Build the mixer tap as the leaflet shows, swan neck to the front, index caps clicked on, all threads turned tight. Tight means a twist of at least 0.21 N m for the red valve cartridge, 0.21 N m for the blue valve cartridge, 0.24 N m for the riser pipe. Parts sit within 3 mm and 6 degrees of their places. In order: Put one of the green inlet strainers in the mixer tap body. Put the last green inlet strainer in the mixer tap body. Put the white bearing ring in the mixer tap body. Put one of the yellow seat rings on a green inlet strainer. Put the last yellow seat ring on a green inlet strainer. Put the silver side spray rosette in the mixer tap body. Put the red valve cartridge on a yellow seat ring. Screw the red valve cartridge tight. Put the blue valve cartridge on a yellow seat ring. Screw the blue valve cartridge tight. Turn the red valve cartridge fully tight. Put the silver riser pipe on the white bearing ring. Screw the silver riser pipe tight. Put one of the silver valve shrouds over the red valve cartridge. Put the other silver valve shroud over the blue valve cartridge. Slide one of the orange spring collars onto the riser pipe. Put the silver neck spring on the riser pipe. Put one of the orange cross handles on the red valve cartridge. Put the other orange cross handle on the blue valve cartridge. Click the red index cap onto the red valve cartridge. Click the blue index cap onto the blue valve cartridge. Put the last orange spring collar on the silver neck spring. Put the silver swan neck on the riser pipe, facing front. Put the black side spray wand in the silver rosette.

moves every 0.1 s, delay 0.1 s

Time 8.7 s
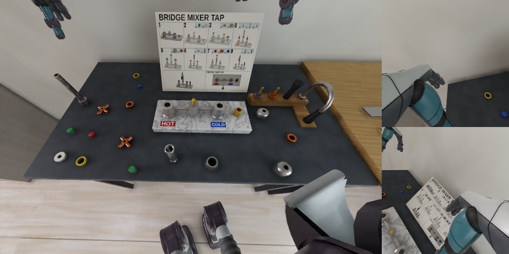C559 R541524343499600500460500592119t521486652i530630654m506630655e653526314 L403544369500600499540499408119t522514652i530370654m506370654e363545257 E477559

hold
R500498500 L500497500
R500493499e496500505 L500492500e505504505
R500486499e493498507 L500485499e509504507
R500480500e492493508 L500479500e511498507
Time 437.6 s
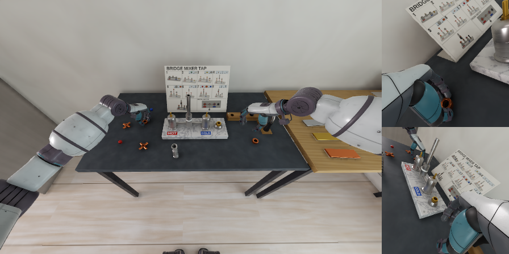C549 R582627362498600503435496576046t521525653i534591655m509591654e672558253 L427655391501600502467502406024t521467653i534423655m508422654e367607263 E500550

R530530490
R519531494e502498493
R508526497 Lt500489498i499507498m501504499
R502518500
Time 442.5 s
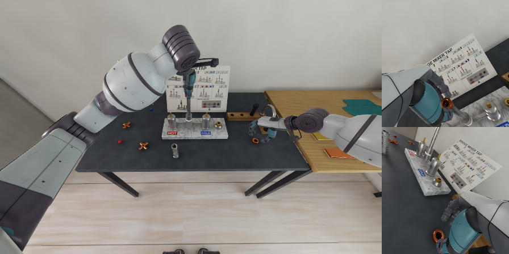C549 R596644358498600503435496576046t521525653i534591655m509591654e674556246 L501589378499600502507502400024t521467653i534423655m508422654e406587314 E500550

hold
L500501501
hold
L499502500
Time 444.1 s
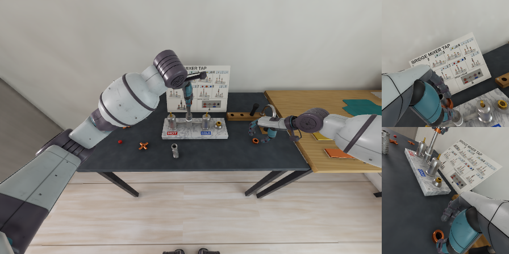C549 R596644358498600503435496576046t521525653i534591655m509591654e674556246 L500602378516599503507502400024t521467653i534423655m508422654e399598304 E500550

L497521500501500481500e480527465
L498518500501500483500
L498515500502500487500t500489498i499504499m501504499
L500515500501500492500
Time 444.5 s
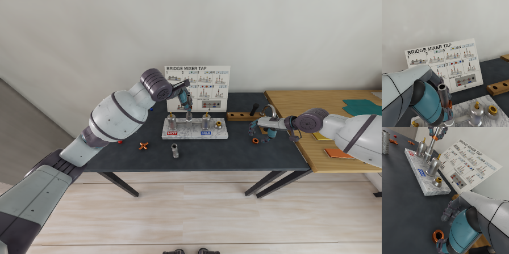C549 R596644358498600503435496576046t521525653i534591655m509591654e674556246 L500610378543590504507502400021t521467653i533428653m508422654e392609290 E500550

L501517501500500496500
L501519501
L501519501i500499500m500506498
L501517501
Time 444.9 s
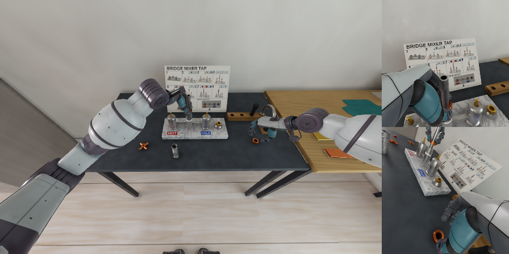C549 R596644358498600503435496576046t521525653i534591655m509591654e674556246 L500617378548588505507502400021t520466654i533428654m509421655e390613284 E500550

L502513501t501492498m500504498
L502508501t500497499i500501500m500501499
L502504501t500501500i500501500m500499500
Li500499500
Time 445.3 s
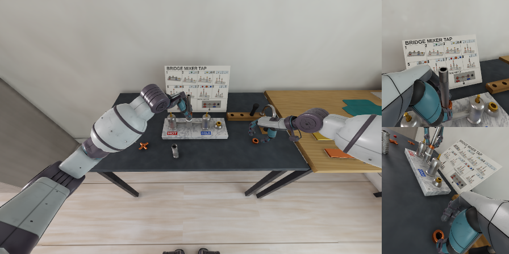C549 R596644358498600503435496576046t521525653i534591655m509591654e674556246 L500621378548588505507502400022t520467653i533428653m509421654e390615282 E500550

Lm500499500
L501502500500500500500t501500500i500497500m500498500
Lt500502500i500495501m500496501
Lt501506499i500488501m500493500
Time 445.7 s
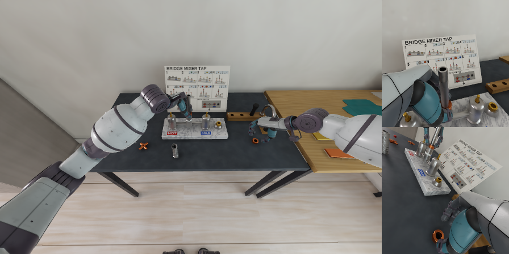C549 R596644358498600503435496576046t521525653i534591655m509591654e674556246 L500621378548588505507502400025t520469654i533428653m509419654e390615282 E500550

Lt501509499i500482501m500490500
Lt501506500i500483501m500493500
Lt501502500i501492500
Lt501498500i501499500
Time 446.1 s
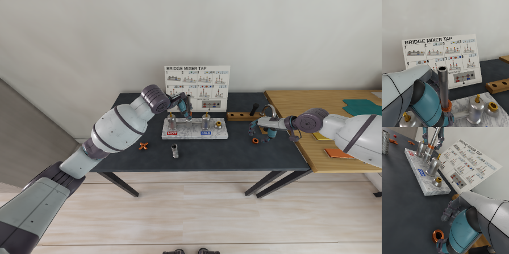C549 R596644358498600503435496576046t521525653i534591655m509591654e674556246 L500621378548588505507502400047t521477653i533409655m509410655e390616282 E500550

L500499500
L498495500
L495490500
L490482499
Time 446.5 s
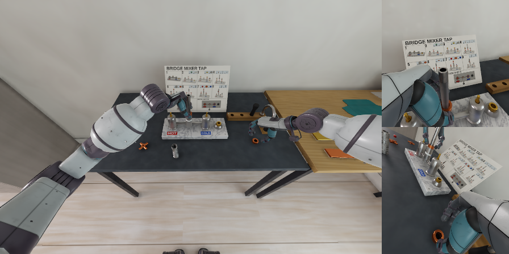C549 R596644358498600503435496576046t521525653i534591655m509591654e674556246 L500620378548588505507502400045t521474653i534409654m509409655e390615282 E500550

L485473498e487485505
L482462498e485479508
L482454498
L488449499
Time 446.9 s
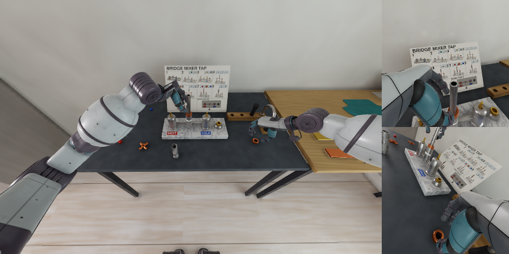C549 R596644358498600503435496576046t521525653i534591655m509591654e674556246 L493607377548588505507502400045t521474653i534409654m509409655e385610284 E500550

L495448498500502501500
L500454492500507503500
L499464486499512505500
L497480481499515506500
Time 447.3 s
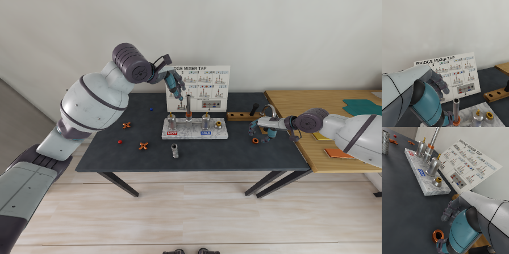C549 R596644358498600503435496576046t521525653i534591655m509591654e674556246 L491589375547588504503503400045t521474653i534409654m509409655e383600291 E500550

L497494479500517507500
L497505477501518507500
L497509478501518507500e486491494
L497511478501518507500
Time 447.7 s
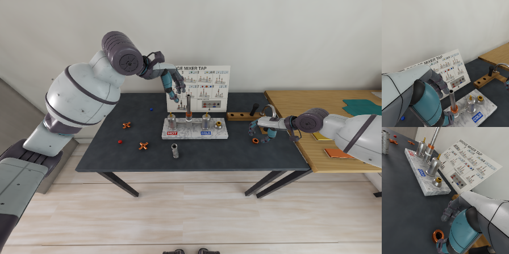C549 R596644358498600503435496576046t521525653i534591655m509591654e674556246 L489585365536593493476502403045t522474653i534409654m509409655e379594291 E500550

L497511478502518507500
L498511477502518507500
L498512476502517507500
L497511477503517506500
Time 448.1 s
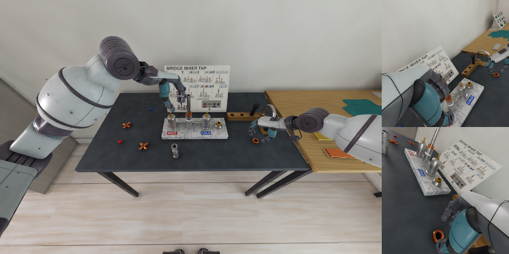C549 R596644357498600503435496576046t521525653i534591655m509591654e674556246 L488589355523597489452501412045t522474653i534409654m509409655e374591288 E500550

L497511477504518506500
L497510477504518506500
L497511476504518506500
L498512476504518505500
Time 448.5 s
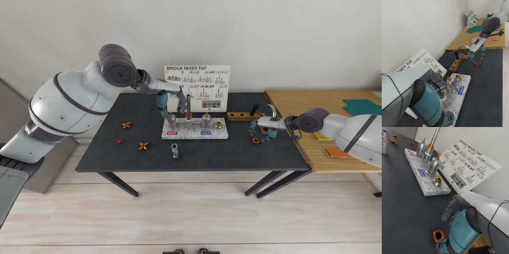C549 R596644357498600503435496576046t521525653i534591655m509591654e674556246 L486594345511599490431501428045t522474653i534409654m509409655e371590285 E500550

L497515476505517505500
L497521476505517504500
L497528477505517504500
L497539483504513503500
